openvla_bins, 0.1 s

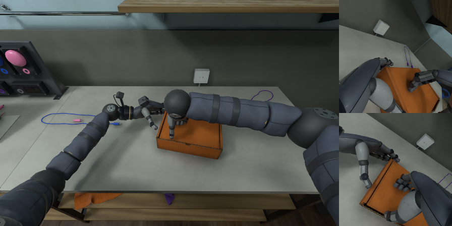R 17 63 595, -6 78 62, 21 -60 78, 63, tips 15 8 125, 21 85 125, 4 85 125, -12 87 122, -27 87 110. L -23 20 653, 86 48 -14, -44 59 -68, 96, tips 15 22 117, 21 -116 118, 4 -115 120, -12 -116 116, -28 -113 96. Base. Head 10 45. Camera 564, 0 -70 -71

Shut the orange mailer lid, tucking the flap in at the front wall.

128 128 128 128 128 128 179 128 128 128 128 129 128 128 128 128 128 128 128 128 128 128 128 128 128 128 128 128 255 128 128 128 128 128 128 128 128 128 128 128 128 128 128 128 128 128 128 128 128
